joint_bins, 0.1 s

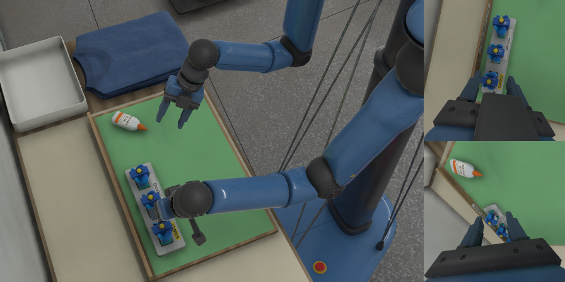R joints -7 -5 126 0 -94 -59, 479 -170 162, 47 5 -88, -81 42 -40, 50. L joints -6 19 91 26 -94 -80, 582 68 131, 19 -45 -87, -98 -3 -20, 58. Torso joints 725. Base. Camera 738 742 1403, -22 -53 -82, -92 39 -1

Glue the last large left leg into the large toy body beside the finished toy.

128 128 128 128 128 128 136 128 113 154 112 128 127 157 128 128 128 128
